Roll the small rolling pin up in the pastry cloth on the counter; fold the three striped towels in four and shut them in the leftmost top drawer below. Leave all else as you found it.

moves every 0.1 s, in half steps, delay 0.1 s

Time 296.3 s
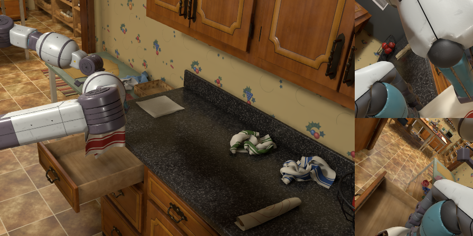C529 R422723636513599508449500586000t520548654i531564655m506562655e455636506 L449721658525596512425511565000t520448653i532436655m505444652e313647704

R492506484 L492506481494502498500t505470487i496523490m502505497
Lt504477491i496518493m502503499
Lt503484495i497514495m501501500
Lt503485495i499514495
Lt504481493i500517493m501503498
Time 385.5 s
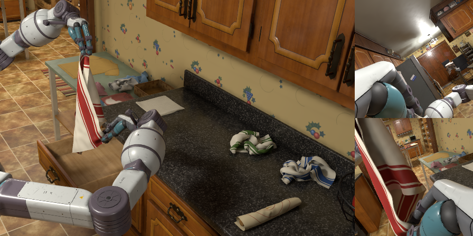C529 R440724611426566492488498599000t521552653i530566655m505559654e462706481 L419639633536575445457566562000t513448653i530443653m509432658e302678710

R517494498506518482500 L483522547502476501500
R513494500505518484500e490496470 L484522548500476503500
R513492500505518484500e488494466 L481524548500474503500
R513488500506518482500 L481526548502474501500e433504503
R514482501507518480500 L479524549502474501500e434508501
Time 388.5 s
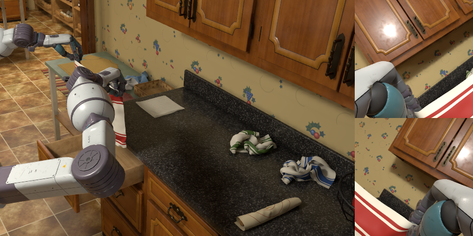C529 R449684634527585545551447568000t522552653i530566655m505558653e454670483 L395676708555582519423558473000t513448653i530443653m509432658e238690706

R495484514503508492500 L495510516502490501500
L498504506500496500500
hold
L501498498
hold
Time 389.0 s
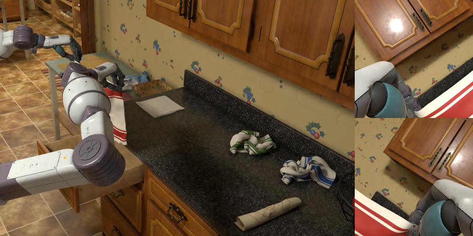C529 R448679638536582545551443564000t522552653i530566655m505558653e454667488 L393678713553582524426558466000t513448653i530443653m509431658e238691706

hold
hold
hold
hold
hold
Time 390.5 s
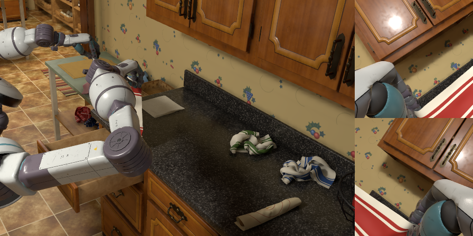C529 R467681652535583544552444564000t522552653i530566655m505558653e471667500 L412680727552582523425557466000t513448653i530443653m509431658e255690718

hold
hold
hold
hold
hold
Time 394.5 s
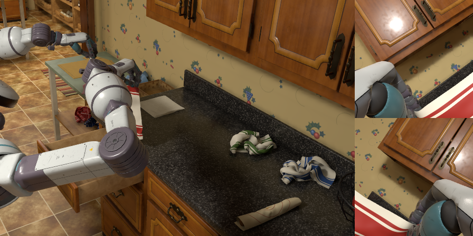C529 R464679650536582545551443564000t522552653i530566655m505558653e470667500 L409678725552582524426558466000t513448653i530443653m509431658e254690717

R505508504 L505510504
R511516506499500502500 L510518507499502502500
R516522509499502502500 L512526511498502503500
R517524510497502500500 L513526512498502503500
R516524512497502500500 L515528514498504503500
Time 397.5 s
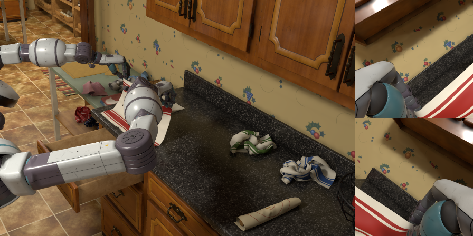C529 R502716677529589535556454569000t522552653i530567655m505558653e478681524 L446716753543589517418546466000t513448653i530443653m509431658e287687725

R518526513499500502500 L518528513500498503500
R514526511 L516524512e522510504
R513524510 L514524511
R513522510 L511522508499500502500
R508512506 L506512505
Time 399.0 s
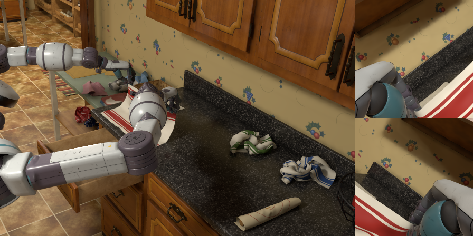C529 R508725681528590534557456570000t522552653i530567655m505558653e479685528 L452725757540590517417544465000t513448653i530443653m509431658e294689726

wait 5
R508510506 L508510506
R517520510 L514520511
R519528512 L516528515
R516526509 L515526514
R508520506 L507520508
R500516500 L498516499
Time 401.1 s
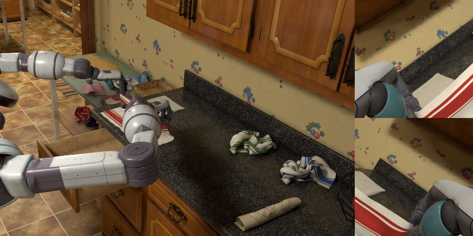C529 R498737673528589535557455569000t522552653i530567655m505558653e480692521 L441737750541590517417544465000t513448653i530443653m509431658e282695726

R470524480500500500500e502518487 L470524477
R471524478 L473524480498502499500
R473526480501500498500 L474526481
R476524482 L474524481501500498500
R478528483 L476524482
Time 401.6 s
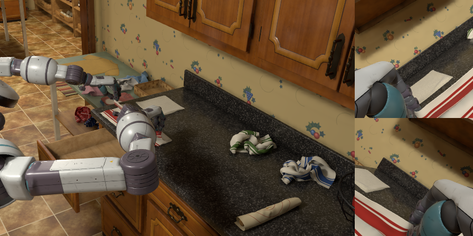C529 R491742668529589535556454569000t522552653i530567655m505558653e481696516 L434742745542589517418546466000t513448653i530443653m509431658e274700725

R479524484500500500500 L479524484
R481522486 L480524487
R482522487 L482524487498500499500
R486522489 L486522489
R487520490 L487520490
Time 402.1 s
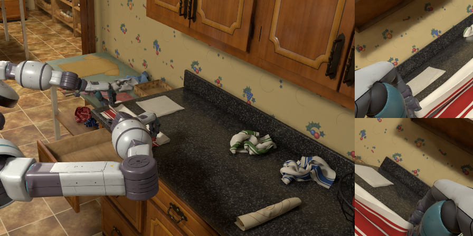C529 R485749664530588536556453568000t522552653i530567655m505558653e481699514 L428749740543588518418547466000t513448653i530443653m509431658e269703724

R492512494 L492512494
hold
hold
hold
hold
R497506498504500498500 L495506496501500498500
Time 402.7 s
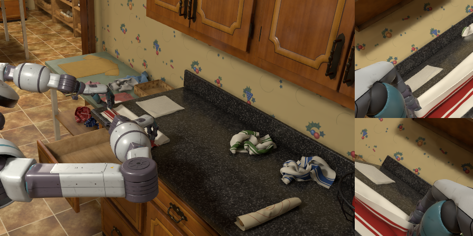C529 R483751662530588536556453568000t522552653i530567655m505558653e481700513 L427752739543588518419547466000t513448653i530443653m509431658e267705724

R492510494505500496500 L490510493504500495500
R490514490505500496500 L488514493503500492500
R490512490505500496500 L489510494502500494500
L492508497501500496500
R498504499501502498500
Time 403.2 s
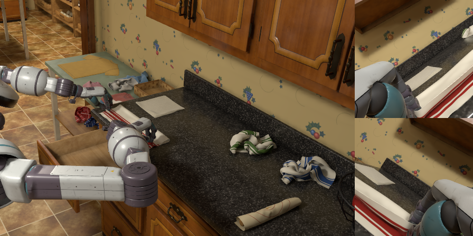C529 R481754661532586540555449567000t522552653i530566655m505558653e481703511 L424754738547586520421551467000t513448653i530443653m509431658e264707723

hold
hold
hold
Rt503529487i499479491m502494497 Lt511469487i499515492m498518490
Rt501511494i499494496m501506500 Lt510488495i500500499m497505495
Rt499488499i499514500m500521501 Lt508512500i500483502m497490496
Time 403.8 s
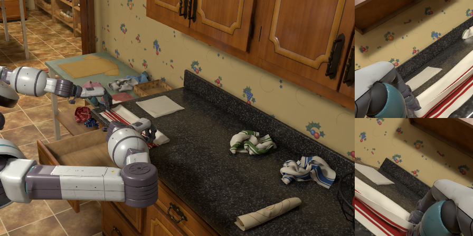C529 R481754661533586539555449566000t523552653i533566655m505558653e481704511 L424754737548586519421551467000t513448653i530442653m509431658e263708723

Rt497478500i493518500m500525501 Lt509522501i501474501m498486498
Rt499475502i497519500m500522501 Lt510525502i500473501m499484498
Rt499486501i498510500m500510501 Lt503515501m499490500
Rt500496500i499503499 Li500495500m500497499
R500500500i500499500 Li500501500
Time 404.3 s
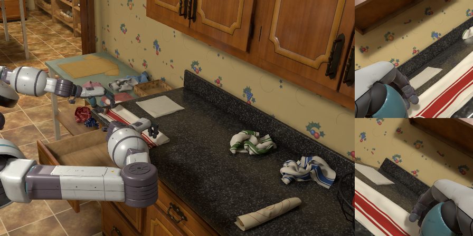C529 R481754661533586539555449566035t521530653i530586655m506586654e481704511 L424754737548586520421552467033t522467653i530414654m506414654e263708723

Rm500499500 Lt499504500m500501500
hold
Lt499504501
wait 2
R490498493e500510493 L488502493t499504501
R480494483e499506484 L475498486
R474490475 L468492483t499505501
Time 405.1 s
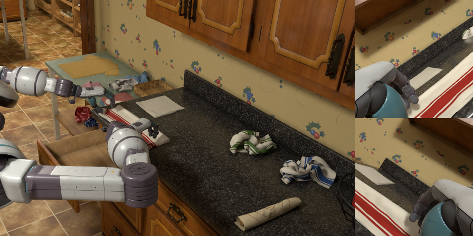C529 R481754661533586539555449566035t521530653i530585655m506585655e481705511 L424754737548586519421551467033t522468653i530415654m506415654e263708723

R475484474 L469486484
R480484473 L476484485t501500500
R487478470 L482478487t501497499
R492474467 L485472486
R495472464 L487468488
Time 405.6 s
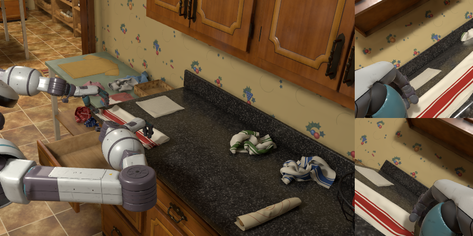C529 R475750653533586540555448566034t521530653i530585655m506585655e480703505 L417750733548586520421552467036t521471654i530415654m506415654e255708720

R501468461 L489466492
R506466465 L492468494
R511468468 L498468496e494500501
R512472474 L501474496
R509484484 L501486498
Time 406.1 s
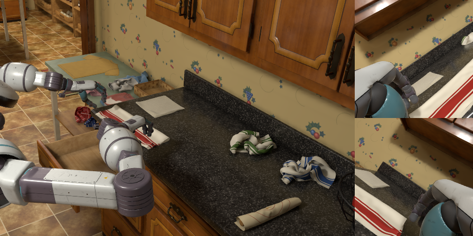C529 R475742644533586540555449566034t521530653i530585655m506585655e478699495 L414742731548586520421552467034t522469653i530415654m506415654e253707719

L500494500
hold
hold
R502498494 L508498496502508504500t500501500i500499500m500499500
R504496488 L516494492502514507500t500502500i500497500m500497500
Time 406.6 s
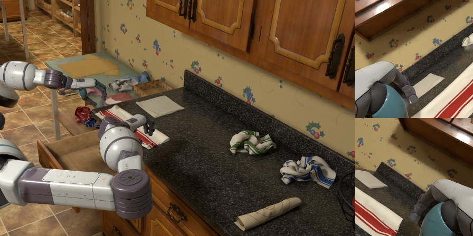C529 R476740642533586539555449566034t521530653i530585655m506585655e477698492 L414740731548586519421551467034t522469653i530415654m506415654e253707719

R506494482500498500500 L521490488504518508500
R506494482499498502500 L522488487504520508500t500502500
R506494482 L524490488504522511500t500503500i500498500m500498500
R506492479 L525492486504524511500i500498500m500498500
R507492478497500500500e492504474 L528494486504524511500t500503500i500497500m500497500
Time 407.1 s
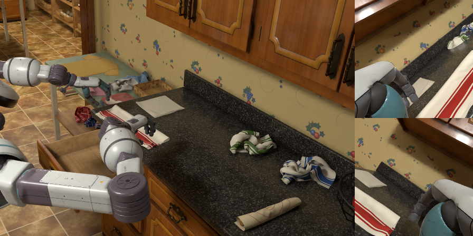C529 R478738638532586539555449567034t521530653i530585655m506585655e475697487 L419738727544589515413546482040t521472653i530412654m506412654e258703721

R508492476 L530494483504526511500
R508492476 L533494482506526512500t500503500i500497500m500497500
R508488473499498502500 L536492482506528512500
R506490472 L537496480505530514500t500504500i500496500m500496500
R510490470499500502500 L538496479505530514500t500502500i500498500m500498500
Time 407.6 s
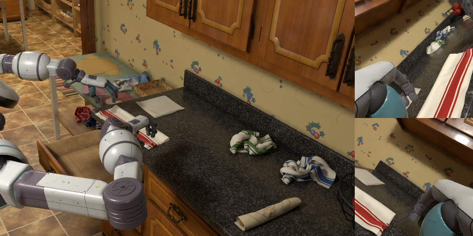C529 R479736632531587538555451568034t521530653i530585655m506585655e473698480 L427736723538592511407537505048t521476653i530408654m506408654e269696723

R510490470498500503500 L538498479506530515500t500504500i500496500m500496500e566490512
R510488470 L540498477506530515500t500502500i500499500m500499500e567490510
R508488469 L541500478506530515500t500505500i500496500m500496500e571490508
R509490467497500500500 L542500477505532514500
R511486468 L545502473505532514500
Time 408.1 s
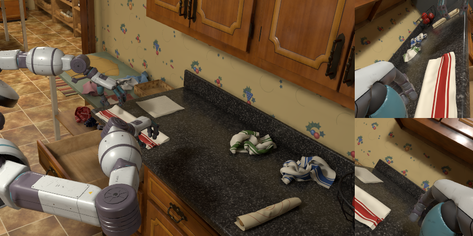C529 R482733624530588537555452568034t521530653i530585655m506585655e469697471 L437736717528596507408524532056t521480653i530404654m506404654e286692726

R510486470498498503500 L548506473506530512500
R508488469498498503500 L550512473508528513500
R509488467498500503500 L552516471506528515500
R510488467496500502500 L549520471505528514500
R508488469496500502500 L544524475506526512500
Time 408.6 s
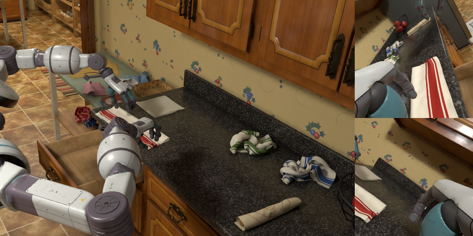C529 R484730617528589536555454570034t521530653i530585655m506585655e464697463 L447738711519598506417513555061t521483653i530401654m506401654e307691726

R506488472498500503500 L534530481506524512500
R506490475498500503500 L526528485506522509500
R507490478 L516534489504516508500
R504492481 L508538493502510504500
R503492482 L501546498
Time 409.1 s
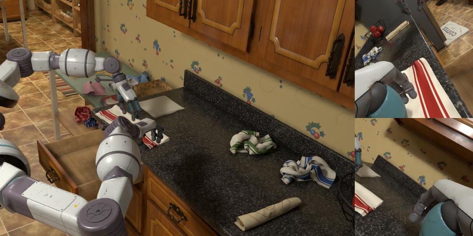C529 R486727609526591533556457571034t521530653i530585655m506585655e460698456 L456745705510599507432502573062t521483653i530401654m506401654e324692724

R501492486 L501548498500502500500
L501534498
hold
L500500500
hold
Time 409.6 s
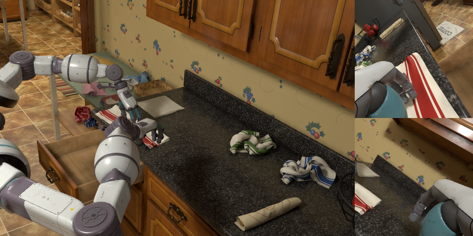C529 R486726606526591533556458571034t521530653i530585655m506585655e458699454 L457754705510599507433501574062t521483653i530401654m506401654e326695724

hold
hold
L500504500
L500510500
L500516500
L502520501
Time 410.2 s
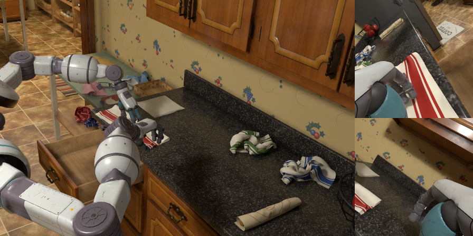C529 R486726606526591533556458571034t521530653i530585655m506585655e458699454 L457755705510599507433501574062t521483653i530401654m506401654e326696724

L502518501
L500516503
L500514503t501500501
L500512503i500499501
hold
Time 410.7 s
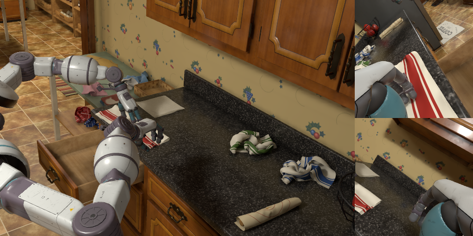C529 R486726606526590533556457571034t521530653i530585655m506585655e458699454 L457757705510599507433502574062t521483653i530402654m506401654e326697724

L500512500
R502500501 L500510500
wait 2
Li500498500
Lt501497500i500504500m500504500
Lt501495500i500505500m500505500
Lm500505500
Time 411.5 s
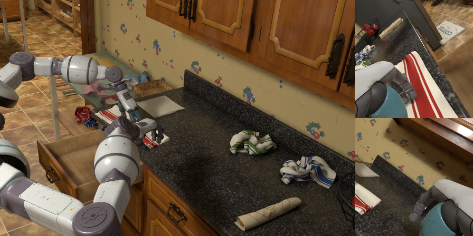C529 R486726606526591533556458571034t521530653i530585655m506585655e458699454 L457756705510599507433501574060t521483654i530403655m506403654e326696724

Lt500495500i500505500m500505500
Lt500495500i500506500m500505500
Lt500495500m500505500
Lt501495500i500506500m500505500
Lt501495500i500506500m500505500
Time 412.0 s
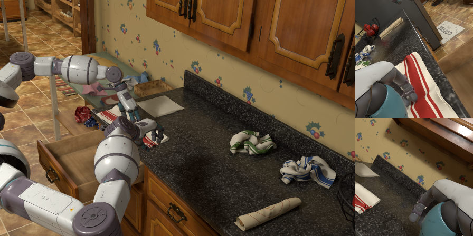C529 R486726606526591533556457571034t521530653i530585655m506585655e458699454 L457756705510599507433501574047t521477654i529408655m506411654e326696724

Lt501494500i500506500m500505500
L500510503t501494500i501506500m500505500
Lt500494500i501506500m500505500
L499510502t500494500i500506500m500505500
Lt500493500i500507500m500505500
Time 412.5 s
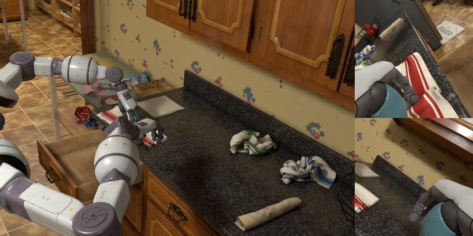C529 R486726606526591533556458571034t521530653i530585655m506585655e458699454 L457756705510599507433501574033t521471654i530416655m506419654e326696724

Lt501493499i500507499m500505500
Lt501493499i500507499m500505500
Lt500494500i500506500m500505500
Lm500505500
Lt500495500i500505500m500505500
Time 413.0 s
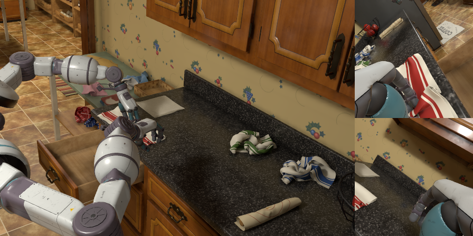C529 R486726606526591533556458571034t521530653i530585655m506585655e458699454 L457756705510599507433501574018t521463653i530424655m506426655e326696724

Lt500493500i500507500m500505500
Lt500494500i500506500m500505500
Lt500494500i500506500m500506500
Lt500493499i500502499m500506499
Lt500493499m500506499
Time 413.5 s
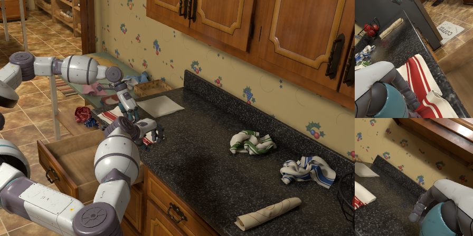C529 R486726606526591533556457571034t521530653i530585655m506585655e458699454 L457756705510599507433502574003t521456654i529431656m506434655e326696724

hold
Lt502486496i500511497m501504498
Lt503474490i500520493m501508495
Lt505465484i499525490m501512493
hold
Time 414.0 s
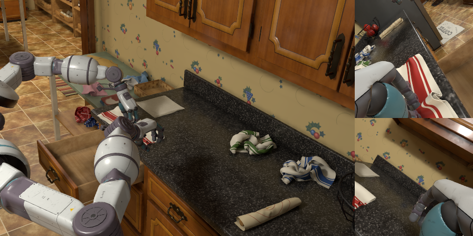C529 R486726606526591533556458571034t521530653i530585655m506585655e458699454 L457756705510599507433501574000t521454654i531434655m505435655e326696724

hold
hold
Lt503466485
Li496522490
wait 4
L500500503
L500488503
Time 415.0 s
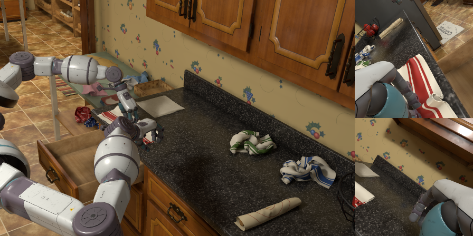C529 R486726606526591533556457571034t521530653i530585655m506585655e458699454 L457756705510599507433501574000t522453654i531434655m505439653e326696724

L502474501
L501464498
L501458498
L500456500
L500456500
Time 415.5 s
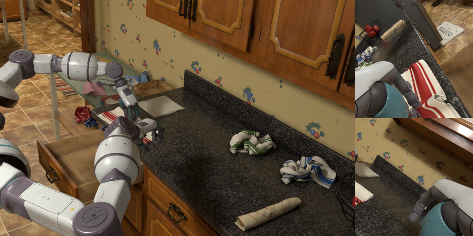C529 R486726606526591533556458571034t521530653i530585655m506585655e458699454 L457750705510599507433501574000t522453654i531434655m505439653e326693724

L500456500
L502458501
L500462500
L500466500
L500470500
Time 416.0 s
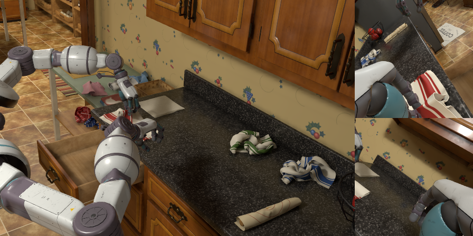C529 R486726606526591533556458571034t521530653i530585655m506585655e458699454 L457740705510599507433501574000t522453654i531434655m505439653e326688723

L500484500
L500496500
hold
hold
L499486502
L500472500
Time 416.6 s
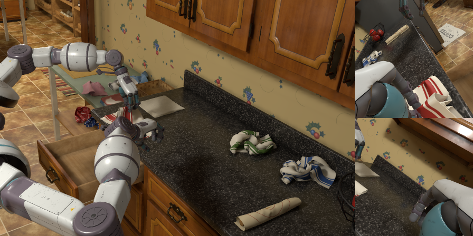C529 R486726606526591533556458571034t521530653i530585655m506585655e458699454 L457735705510599507433501574000t522453654i531434655m505439653e326687722

L498458499
L498456499
L498450499
L498448499
L498444499
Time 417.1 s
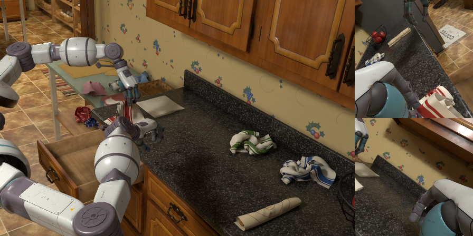C529 R486726606526591533556458571034t521530653i530585655m506585655e458699454 L457725705510599507433501574000t522453654i531434655m505439653e326683721

L498444499
L500444497
L500444497
L498450499e508482493
Re502506501 L500454500e505486494
